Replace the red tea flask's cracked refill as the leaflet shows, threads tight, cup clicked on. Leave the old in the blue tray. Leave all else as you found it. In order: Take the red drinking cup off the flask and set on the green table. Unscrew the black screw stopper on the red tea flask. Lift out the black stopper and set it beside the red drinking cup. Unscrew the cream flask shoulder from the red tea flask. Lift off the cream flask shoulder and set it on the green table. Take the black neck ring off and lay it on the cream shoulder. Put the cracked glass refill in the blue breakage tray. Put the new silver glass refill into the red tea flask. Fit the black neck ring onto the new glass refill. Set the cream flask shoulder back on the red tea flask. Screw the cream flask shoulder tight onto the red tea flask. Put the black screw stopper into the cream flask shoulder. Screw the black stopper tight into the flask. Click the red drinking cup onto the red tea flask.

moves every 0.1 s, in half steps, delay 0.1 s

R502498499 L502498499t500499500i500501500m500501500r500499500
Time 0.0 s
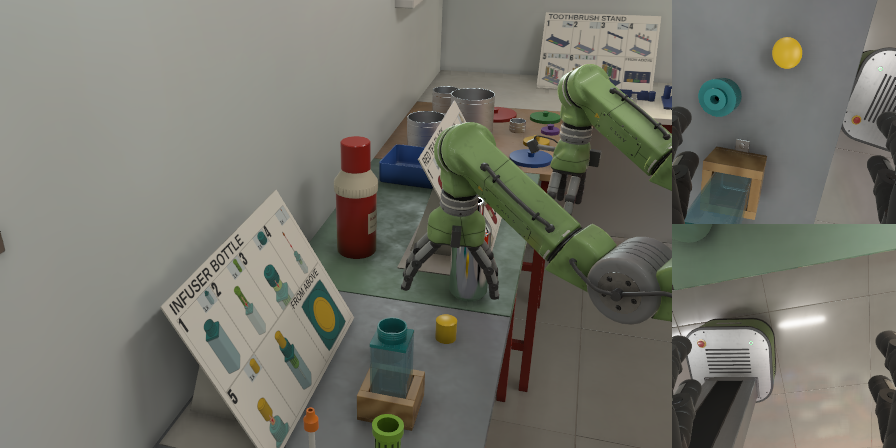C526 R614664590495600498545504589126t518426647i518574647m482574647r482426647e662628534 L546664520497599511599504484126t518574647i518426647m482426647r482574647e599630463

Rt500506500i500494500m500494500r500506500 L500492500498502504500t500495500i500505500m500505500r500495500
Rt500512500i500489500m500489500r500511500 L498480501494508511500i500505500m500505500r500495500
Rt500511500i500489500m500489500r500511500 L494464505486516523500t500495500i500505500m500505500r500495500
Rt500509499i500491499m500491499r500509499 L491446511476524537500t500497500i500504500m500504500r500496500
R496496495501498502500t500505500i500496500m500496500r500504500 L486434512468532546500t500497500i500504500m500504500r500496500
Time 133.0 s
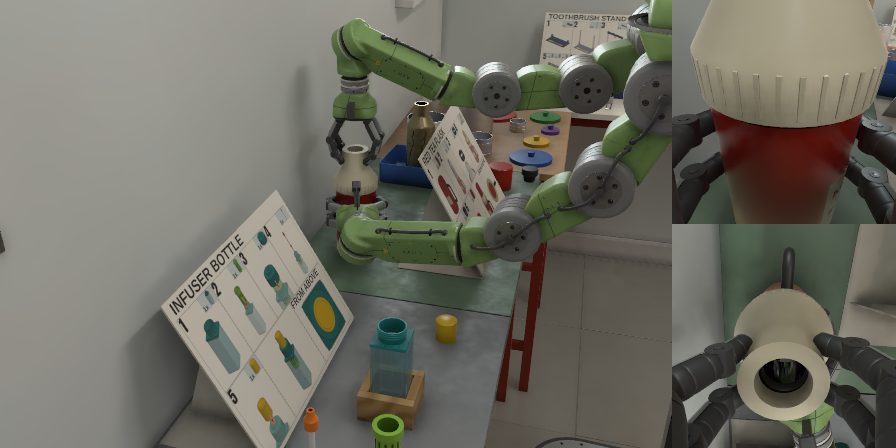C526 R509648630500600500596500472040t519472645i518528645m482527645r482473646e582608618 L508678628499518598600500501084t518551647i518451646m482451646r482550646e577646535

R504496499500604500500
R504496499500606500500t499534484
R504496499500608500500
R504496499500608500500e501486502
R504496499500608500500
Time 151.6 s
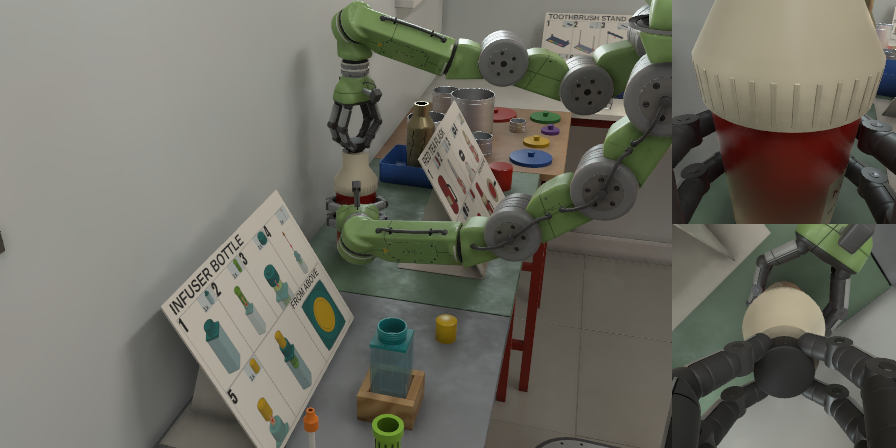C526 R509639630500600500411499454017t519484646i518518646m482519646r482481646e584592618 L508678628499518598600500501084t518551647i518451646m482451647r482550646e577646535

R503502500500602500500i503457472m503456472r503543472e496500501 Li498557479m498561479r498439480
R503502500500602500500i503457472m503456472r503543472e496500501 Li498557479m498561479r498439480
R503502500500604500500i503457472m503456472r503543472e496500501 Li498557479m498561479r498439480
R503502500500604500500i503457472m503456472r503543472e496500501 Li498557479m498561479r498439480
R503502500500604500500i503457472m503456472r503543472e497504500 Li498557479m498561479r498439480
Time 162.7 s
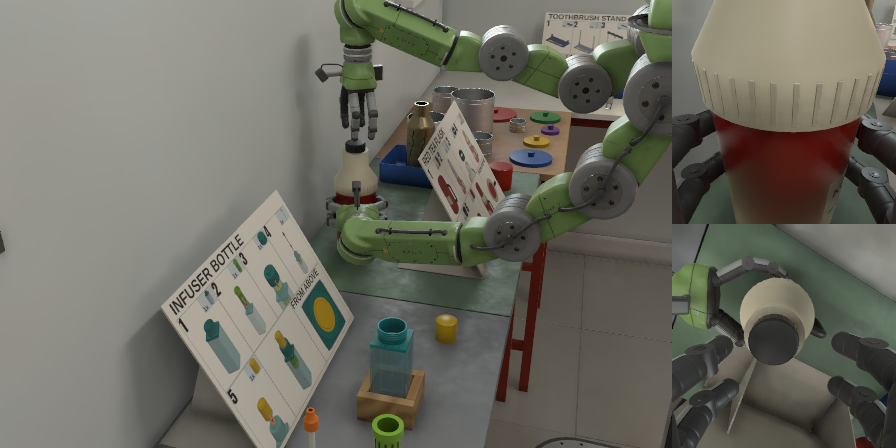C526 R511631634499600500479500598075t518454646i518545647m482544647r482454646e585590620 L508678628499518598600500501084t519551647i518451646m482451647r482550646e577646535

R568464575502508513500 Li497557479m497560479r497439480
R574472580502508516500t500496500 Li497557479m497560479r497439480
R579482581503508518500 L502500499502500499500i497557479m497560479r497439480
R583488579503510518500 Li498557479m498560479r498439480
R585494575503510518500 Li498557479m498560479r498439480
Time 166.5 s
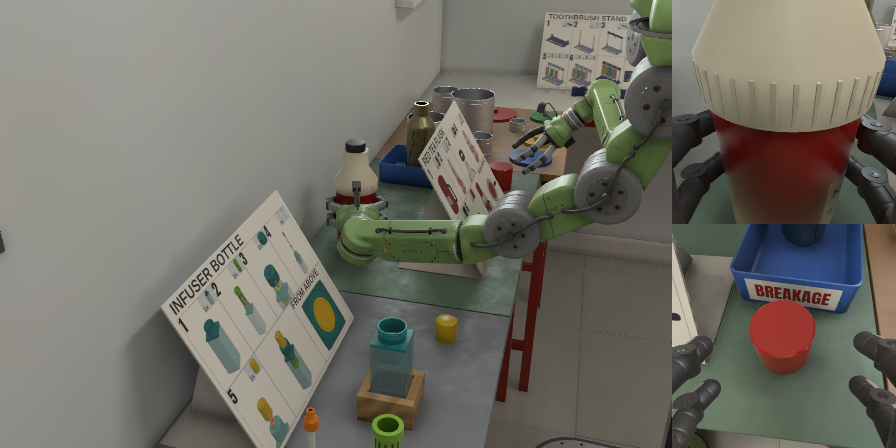C526 R622683712428568514519500598099t518442646i518558647m482558647r482442646e660650627 L509678628499518598600500501084t518551647i518451646m482451647r482550646e577645536

Li499557479m499560479r499439480
Li499557479m499560479r499439480
R499500498t500508500i500496500m500496500r500505500 Li499557479m499560479r499439480
R494506499t500509500m500495500r500506500 Li499557479m499560479r499439480
R486514500t500506500i500495500m500495500 Li499557479m499560479r499439480
R477524502t500501500i500495500m500495500r500506500 Li499557479m499560479r499439480
R470530502t500499500i500495500m500495500r500506500 Li499557479m499560479r499439480
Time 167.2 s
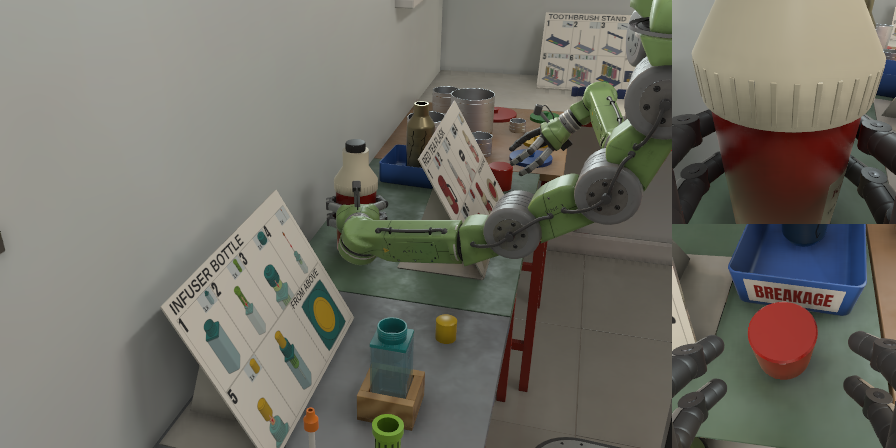C526 R620685712428568514519500598087t518450646i518553647m482553647r482447646e659650627 L509678628499518598600500501084t518551647i518451646m482451647r482550646e577645536

R470530502i500495500m500495500r500506500 Li499557479m499560479r499439480
R472526502t500502500i500495500m500495500r500506500 Li499557479m499560479r499439480
R475522503t500503500i500495500m500495500r500506500 Li499557479m499560479r499439480
R478518501t500504500i500495500m500495500r500505500 Li499557479m499560479r499439480
R486514500t500504500i500495500m500495500r500505500 Li498557479m499560479r499439480
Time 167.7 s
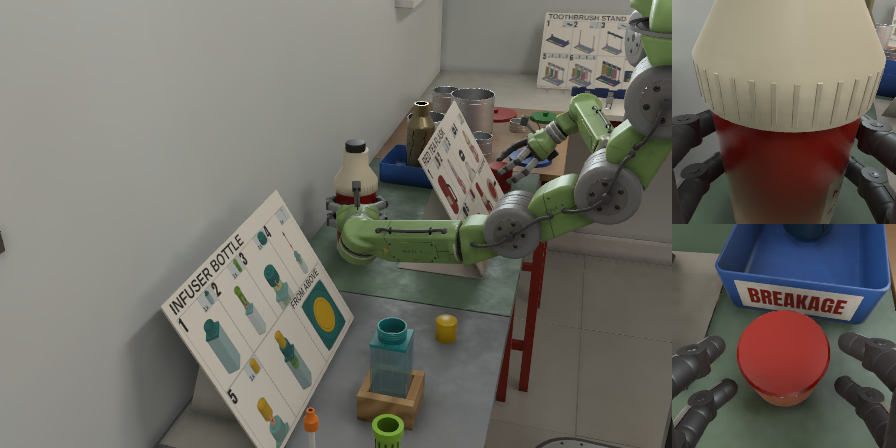C526 R612693714428568514519500598078t518452646i518546647m482546647r482456646e658652628 L509678628499518598600500501084t518551647i518451646m482451647r482550646e577645536

R491508501t500504500i500495500m500495500r500505500 Li498557479m499560479r499439480
Rt500503500i500495500m500495500r500505500 Li498557479m499560479r499439480
Rt500504500i500495500m500495500r500505500 Li498557479m499560479r498439480
R500498497t500505500i500495500m500495500r500505500 Li498557479m498560479r498439480
Rt500505500i500495500m500495500r500505500 Li498557479m498560479r498439480
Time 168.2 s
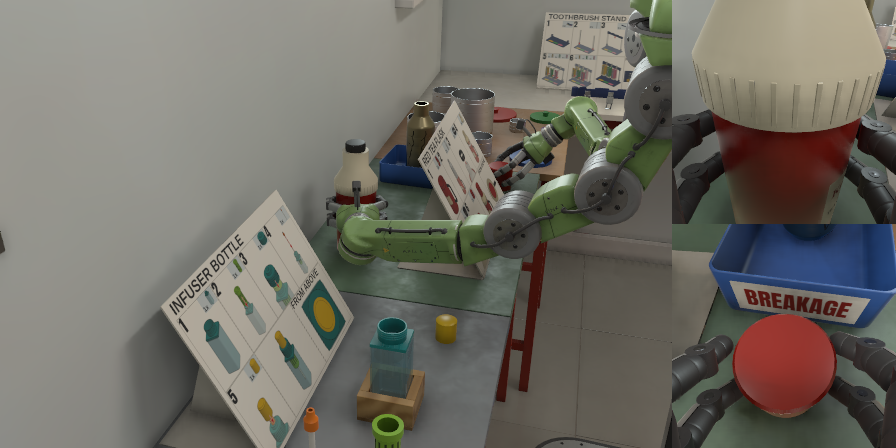C526 R610695714428568514519500598065t518457646i518539647m482539647r482463646e657653628 L509678628499518598600500501084t518551647i518451646m482451647r482550646e577645536

Rt500505500i500499500m500499500r500500501 Li498557479m498560479r498439480
Rt500505500r500499500 Li498557479m498560479r498439480
Rt500505500i500501500m500501500 Li498557479m498560479r498439480
Rt500509498i500485497m500485497r500515497 Li498557479m498560479r498439480
Rt500521495i500465490m500465490r500534490 Li498557479m498560479r498439480
Rt500533489i500450479m500450479r500547480 Li498557479m498559479r498439480
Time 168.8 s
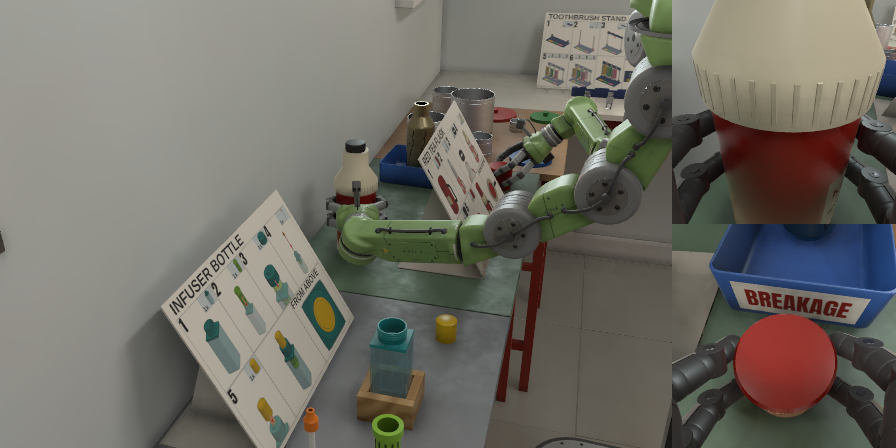C526 R610695714428568514519500598057t518464646i518538647m482538646r482464646e657653628 L509678628499518598600500501084t518551647i518451646m482451647r482550646e577645536

Rt500533488i500451478m500451479r500548479 Li498557479m498559479r498439480
Ri500452479 Li498557479m498560479r498439480
Rm500453479 Li498557479m498560479r498439480
Li498557479m498560479r498439480
R500498497 Li498557479m498559479r498439480
R500490497 Li498557479m498559479r498439480
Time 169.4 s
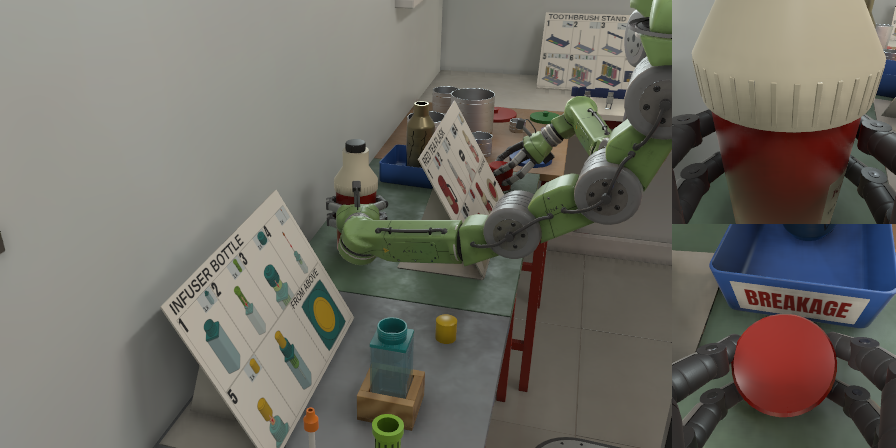C526 R610695714428568514519500598053t519466646i518535646m482535646r482466646e657653628 L509678628499518598600500501084t518551647i518451646m482451647r482550646e577645536

R500474497 Li498557479m498559479r498439480
R500448500500498500500 Li498557479m498559479r498439480
R500424500500496500500 Li498557479m498559479r498439480
R502402499500494500500 Li498557479m498559479r498439480
R502390499500492500500 Lt500456491i498557479m498559479r498439480
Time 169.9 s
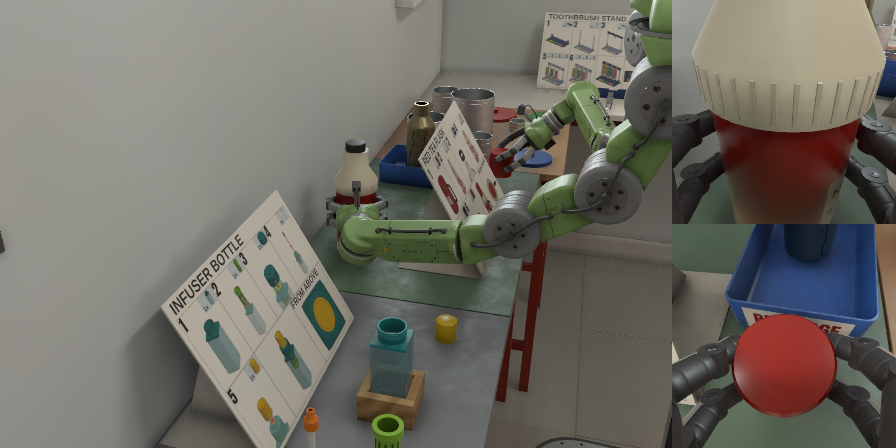C526 R610682714428568513517500598053t519466646i518535646m482535646r482466646e657650629 L509678628499518598600500501084t518551647i518451646m482451646r482550646e577645536

R500386500499492498500 Li498557479m498559479r498439480
R496384498499492498500 Li498557479m498559479r498439480
R489384495500492497500 Li498557479m498559479r498439480
R481388491500490497500 Li498557479m498559479r498439480
R468394486500490500500 Li498557479m498559479r498439480
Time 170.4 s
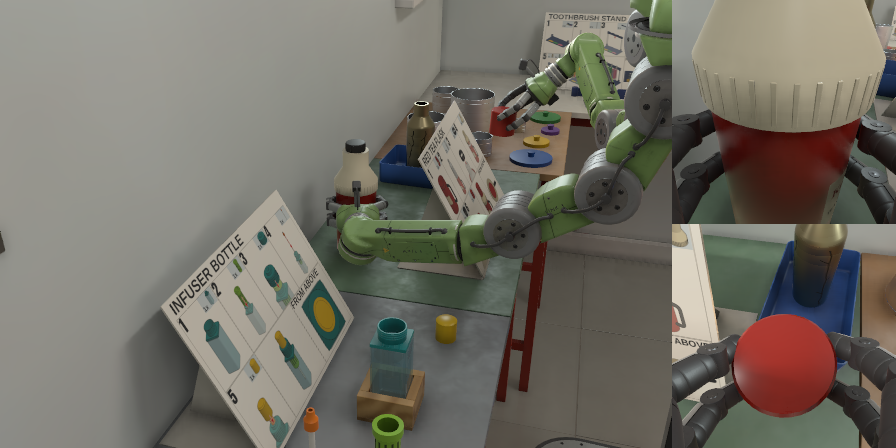C526 R609652713428569508511500599053t519466646i518535646m482535646r482466646e657639636 L509678628499518598600500501084t518551647i518451646m482451646r482550646e577645536

R455400481500492500500e482456527 Li498557479m498559479r498439480
R443408474499492498500e478462525 Li498557479m498559479r498439480
R434416469499492498500e473460517 Li498557479m498559479r498439480e497496502
R426426462500492500500 Li498557479m498559479r498439480
R420434456500492500500 Li498557479m498559479r498439480
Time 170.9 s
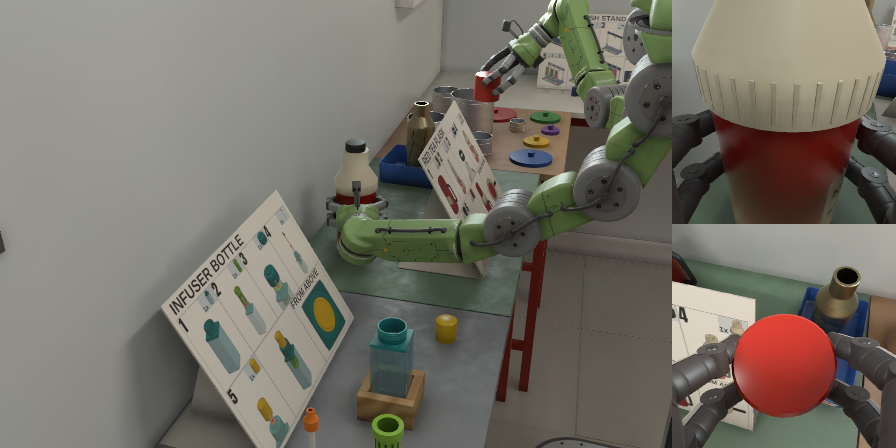C526 R594628707429570502503500600053t519466646i518535646m482535646r482466646e652627642 L509678628499518598600500501084t518551647i518451646m482451646r482550646e576644536

R415444450500492500500 Li498557479m498559479r498439480
R413452446500492500500e457486506 Li498557479m498559479r498439480
R412460442500490500500e455494505 Li498557479m498559479r498439480
R413468439500492500500e456492500 Li498557479m498559479r498439480
R412472435500492500500e457492491 Li498557479m498559479r498439480
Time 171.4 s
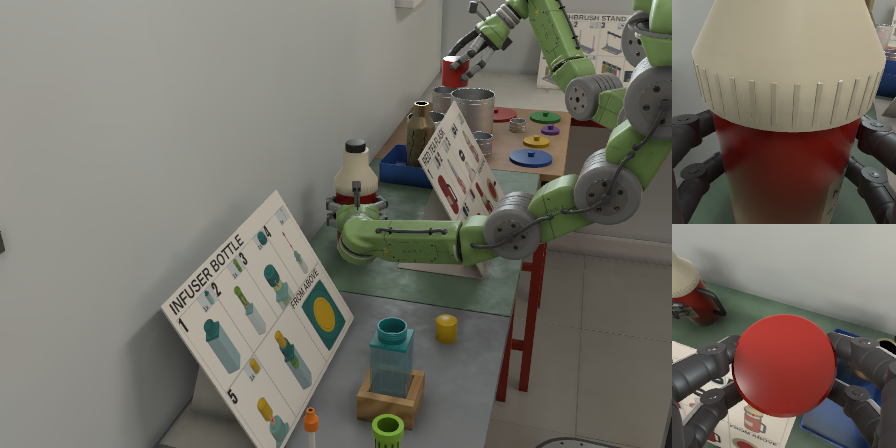C526 R571616694430571496495500600053t519466646i518535646m482535646r482466646e641621643 L509678628499518598600500501084t518551647i518451646m482451646r482550646e577645536

R413480429500492500500e456494487 Li498557479m498559479r498439480
R415486428500492500500 Li498557479m498559479r498439480
R416492427 Li498557479m498559479r498439480
R417498424501496502500 Li498557479m498559479r498439480
R420504422 Li498557479m498559479r498439480
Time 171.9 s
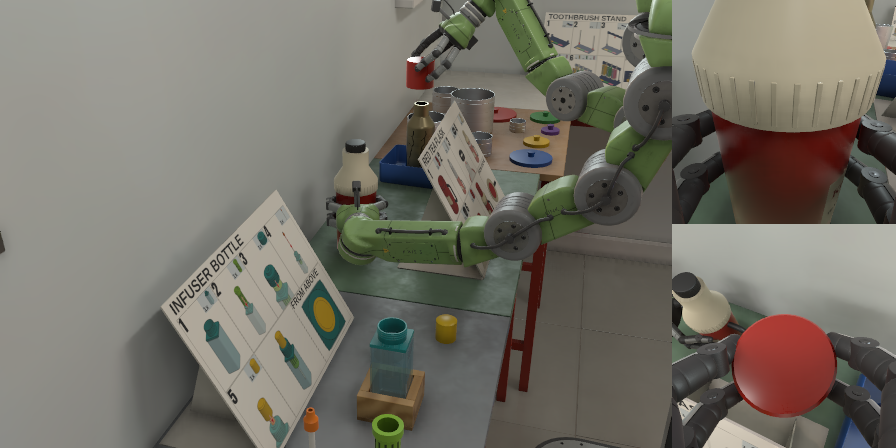C526 R547612675431572492490500599053t519466646i518535646m482535646r482466646e630619639 L509678628499518598600500501084t518551647i518451646m482451646r482550646e577646535

R423508419 Li498557479m498559479r498439480
R427512417 Li498557479m498559479r498439480
R428516416 Li498557479m498559479r498439480
R432522414 Li498557479m498559479r498439480
R436526413e467520464 Li498557479m498559479r498439480e497498502
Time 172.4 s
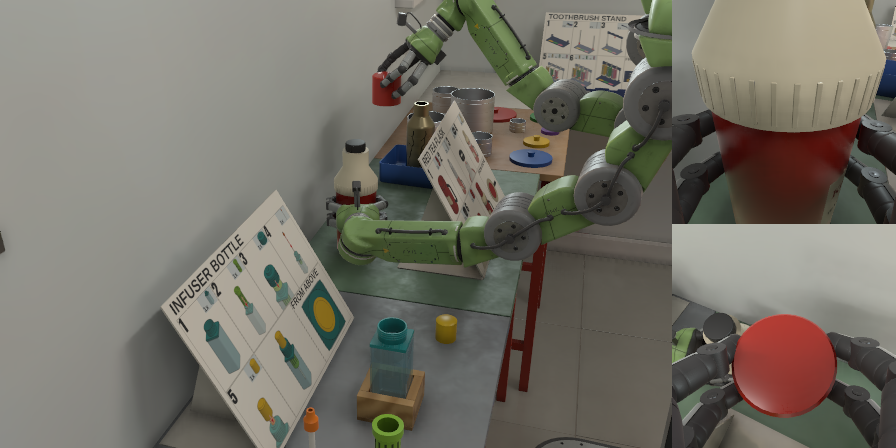C526 R526615654431572492489500599053t519466646i518535646m482535646r482466646e620622631 L509678628499518598600500501084t518551647i518451646m482451646r482550646e577646535

R440530412e470522465 Li498557479m498559479r498439480
R446532416 Li498557479m498559479r498439480e496494501
R454532425 Li498557479m498559479r498439480
R469522446 Li498557479m498559479r498439480
R484516467 Li498557479m498559479r498439480
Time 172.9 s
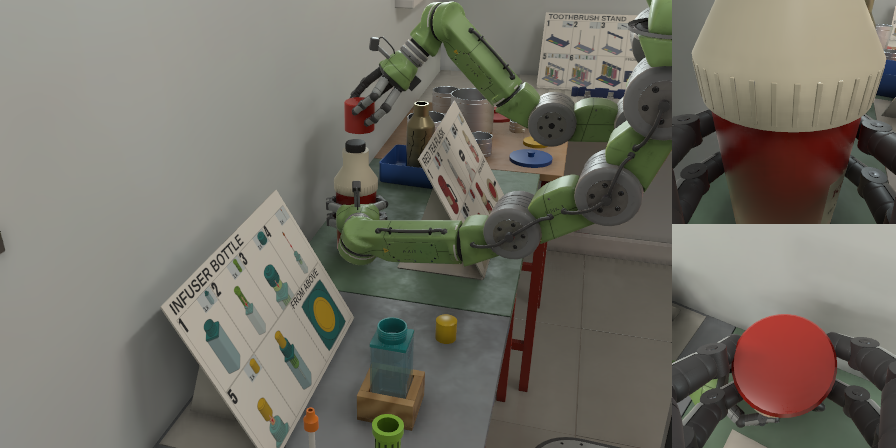C526 R511624632431572492489500599052t519466646i518535646m482535646r482466646e613626621 L509678628499517598600500501084t518551647i518451646m482451646r482550646e577645536

R495504486 Li498557479m498559479r498439480
R500500497 Li498557479m498559479r498439480
Li498557479m498559479r498439480
Li498557479m498559479r498439480
Li498557479m498559479r498439480
Li498557479m498559479r498439480
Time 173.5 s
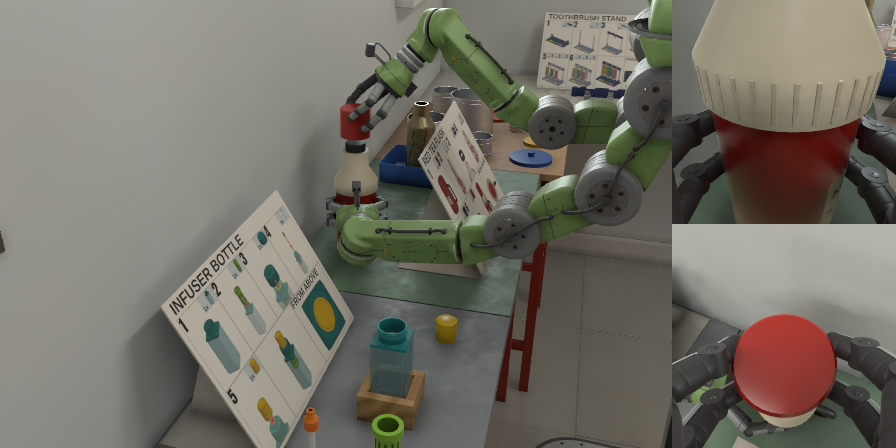C526 R510625630430571492489500599052t519466646i518535646m482535646r482466646e613627619 L509678628499518598600500501084t518551647i518451646m482451646r482550646e577645536

R503500500 Li498557479m498559479r498439480
Li498557479m498559479r498439480
Li498557479m498559479r498439480
Li498557479m498559479r498439480
Li498557479m498559479r498439480
Li498557479m498559479r498439480
R502504499 Li498557479m498559479r498439480
R502510499 Li498557479m498559479r498439480
R502522499 Li498557479m498559479r498439480
R502532499 Li498557479m498559479r498439480
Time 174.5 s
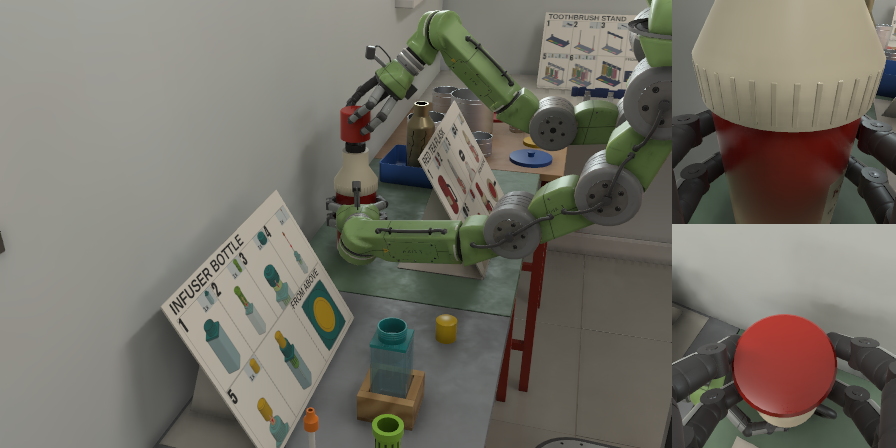C526 R510627630430571492489500599052t519466646i518535646m482535646r482466646e613628619 L509678628499518598600500501084t518551647i518451646m482451646r482550646e577645536

R502542499 Li498557479m498559479r498439480
R502548499 Li498557479m498559479r498438480
R502546499 Li498557479m498559479r498439480
R502540499 Li498557479m498559479r498439480
R503532500 Li498557479m498559479r498438480
